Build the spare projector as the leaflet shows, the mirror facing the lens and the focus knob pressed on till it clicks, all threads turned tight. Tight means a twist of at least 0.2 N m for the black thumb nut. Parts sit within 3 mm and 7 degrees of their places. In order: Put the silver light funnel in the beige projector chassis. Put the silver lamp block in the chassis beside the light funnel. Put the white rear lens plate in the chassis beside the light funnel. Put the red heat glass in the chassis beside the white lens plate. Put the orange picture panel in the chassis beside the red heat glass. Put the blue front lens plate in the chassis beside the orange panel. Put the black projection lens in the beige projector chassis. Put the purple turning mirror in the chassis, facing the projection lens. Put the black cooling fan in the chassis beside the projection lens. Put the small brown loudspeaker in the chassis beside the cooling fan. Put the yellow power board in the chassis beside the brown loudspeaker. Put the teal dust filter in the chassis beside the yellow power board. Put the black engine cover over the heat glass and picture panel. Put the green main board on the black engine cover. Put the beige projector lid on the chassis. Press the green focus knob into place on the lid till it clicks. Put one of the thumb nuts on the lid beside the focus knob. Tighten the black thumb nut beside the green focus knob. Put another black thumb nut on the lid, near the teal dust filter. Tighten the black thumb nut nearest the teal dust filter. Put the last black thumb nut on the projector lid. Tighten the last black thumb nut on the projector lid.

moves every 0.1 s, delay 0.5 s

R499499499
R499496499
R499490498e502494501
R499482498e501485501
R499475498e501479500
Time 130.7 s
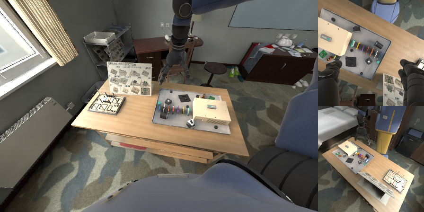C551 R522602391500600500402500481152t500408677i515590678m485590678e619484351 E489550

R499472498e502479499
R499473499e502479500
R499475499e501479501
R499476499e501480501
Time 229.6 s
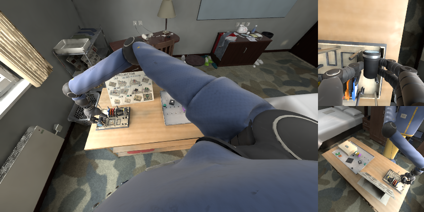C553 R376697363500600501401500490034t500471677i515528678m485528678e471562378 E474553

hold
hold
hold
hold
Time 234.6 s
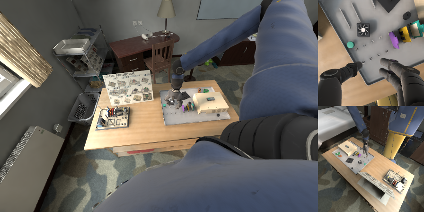C553 R532682391499600500594501465046t500465677i515534679m485534679e613524382 E474553

R511499501500494499500e512511491
hold
hold
hold
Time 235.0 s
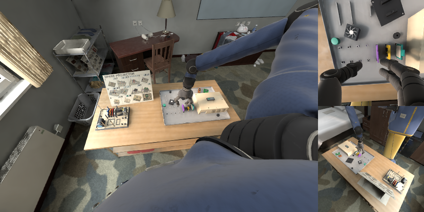C553 R551683395499600500600501499046t500465677i515534679m485534679e635533369 E474553

hold
R500499499
hold
hold
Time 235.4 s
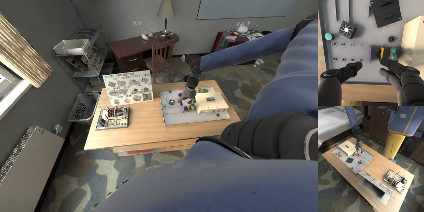C553 R557684396500600500600500509046t500465677i515534679m485534679e641537365 E474553

hold
R499503499t500507500i500492500m500492500
R498508499t500512500i500487500m500487500e499511502
R498512499500499500500t500512500i500487500m500487500e501516501
R498513499t500505499i500496499m500496499e503521499
R498514500t500505498i500495498m500495498e503520499
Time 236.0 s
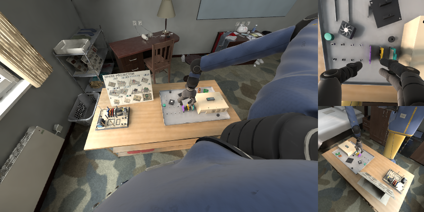C553 R557684396500600500600500509046t500465677i515534679m485534679e641537365 E474553

R498514500t500504500i500495500m500495500e501520500
R498515500500499500500t500503499i500497499m500497499
R498516498t500507498i500494498m500494498
R499513499t500502501i500499500m500499500e505519497
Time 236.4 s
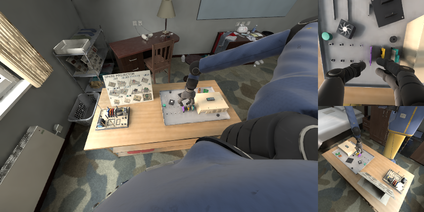C553 R556689396500600500600500509022t500476677i515522679m485522679e641542366 E474553

R500510498t500502500i500498500m500498500e508521494
R501505498t500505498i500496499m500496499
Rt500499501i500500501m500500501
Rt500502500i500499500m500499500
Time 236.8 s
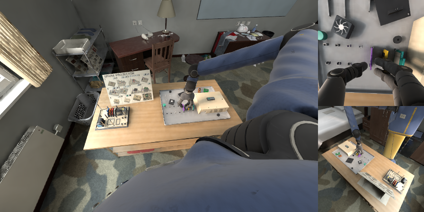C553 R556694396500600500599500510016t500480676i515518678m485518678e640546366 E474553

Rt500505499i500497499m500497499
Rt500498501i500502501m500502501
Ri500502501m500502501
hold
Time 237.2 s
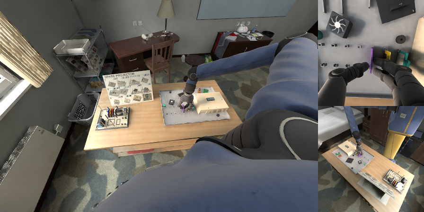C553 R556699396500600500599500510007t500485674i515515677m485515677e641553366 E474553

hold
Rt500504500i500496500m500496500
hold
Rt500505500i500495500m500495500
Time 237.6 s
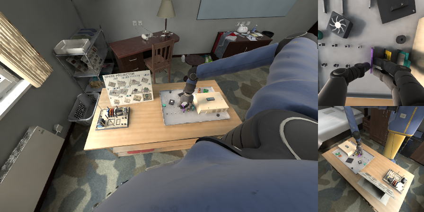C553 R556699396500600500599500510006t500485675i515515677m485515677e641553366 E474553

Rt500505500i500495500m500495500
Rt500504500i500495500m500495500
Rt500499500i500498500m500498500
Rt500504498i500497498m500497498
Rt500509496i500495497m500495497
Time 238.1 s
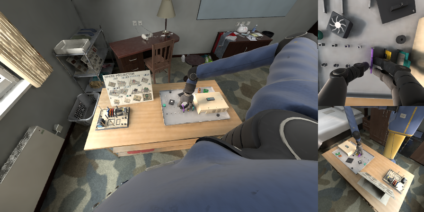C553 R556699396500600500599500510005t500485676i515513678m485513678e641553366 E474553

Rt500513494i500492496m500492496
hold
R500495499
R499489499t500510496e509505493
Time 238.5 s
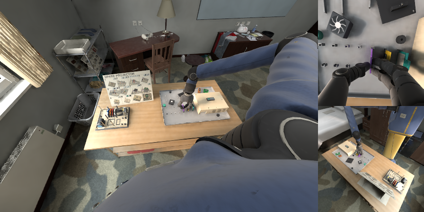C553 R556699396500600500599500510001t500487677i515511679m485511679e641553366 E474553

R499480499e511506490
R498472498e511499491
R489471498500502500500e501492500
R473478497500503500500
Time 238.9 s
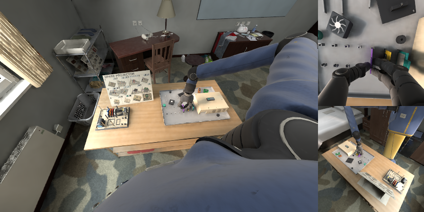C553 R556699396500600500599500510000t500489676i515510678m485510678e641553366 E474553

R456485496500505499500
R444489495500507499500
R436489495500508499500
R434489494500508500500e446496537
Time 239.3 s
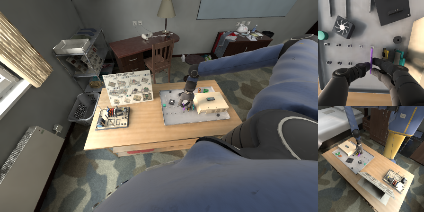C553 R555690396500600500600500510000t500489676i515510678m485510678e644553363 E474553

R435488493499507500500e444495534
R438488493499507500500e445496530
R439489494500507500500
R437489495500508500500
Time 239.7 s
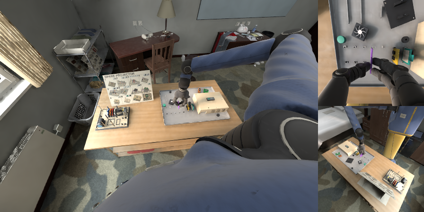C553 R537685395500600500600500502000t500489676i515510678m485510678e628552376 E474553

R435490494500508500500
R433489494500508500500
R434489493500508500500
R434488493500508500500
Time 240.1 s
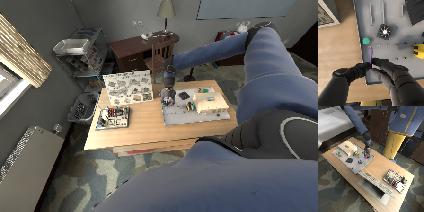C553 R510681393501600499600499491000t500489676i515510678m485510678e604550390 E474553

R434488494501507501500
R434488494501508500500
R434488494500508500500
R433489494500508500500
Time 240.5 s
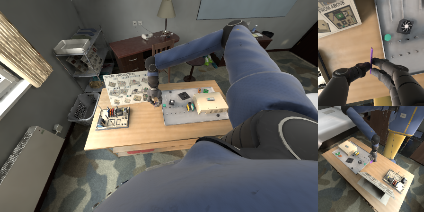C553 R484677391502600499598498479000t500489676i515510678m485510678e578551398 E474553

R434489494501508500500e431472497
R434489493501508500500e429470493
R434486494501508500500e432471489
R436489493500508501500e436483486
